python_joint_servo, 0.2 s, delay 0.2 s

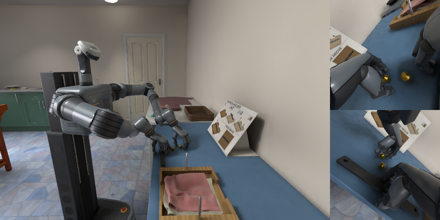R joints 78 43 -101 124 28 -69 102, 461 45 16, 0 0 -100, 96 27 0, 54, tips 17 10 124, 27 81 125, 6 79 125, -13 40 67. L joints 68 71 -93 117 38 -38 65, 569 140 17, 0 0 -100, -91 41 0, 42, tips 17 -17 123, 26 -75 124, 6 -76 124, -15 -77 121. Torso joints 594. Base. Camera 647 -807 502, -18 95 -25, 98 18 0
right.servo_j([1.357, 0.748, -1.761, 2.168, 0.486, -1.205, 1.785])
right.gripper.move(0.054)
right.move_thumb(0.017, 0.010, 0.124)
right.move_index(0.027, 0.081, 0.125)
right.move_middle(0.006, 0.079, 0.125)
right.move_ring(-0.013, 0.040, 0.067)
left.servo_j([1.188, 1.237, -1.622, 2.046, 0.671, -0.671, 1.128])
left.gripper.move(0.042)
left.move_thumb(0.017, -0.017, 0.123)
left.move_index(0.026, -0.075, 0.124)
left.move_middle(0.006, -0.076, 0.124)
left.move_ring(-0.015, -0.077, 0.121)
torso.move(0.594)
base.move(0.000, 0.000, 0.000)

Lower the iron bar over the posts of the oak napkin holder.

right.servo_j([1.357, 0.747, -1.761, 2.167, 0.486, -1.204, 1.785])
right.gripper.move(0.045)
right.move_thumb(0.017, 0.016, 0.124)
right.move_index(0.027, 0.079, 0.125)
right.move_middle(0.006, 0.078, 0.125)
left.servo_j([1.189, 1.237, -1.622, 2.045, 0.672, -0.671, 1.127])
left.gripper.move(0.036)
left.move_thumb(0.017, -0.022, 0.123)
left.move_index(0.026, -0.070, 0.124)
left.move_middle(0.006, -0.070, 0.124)
left.move_ring(-0.014, -0.071, 0.121)
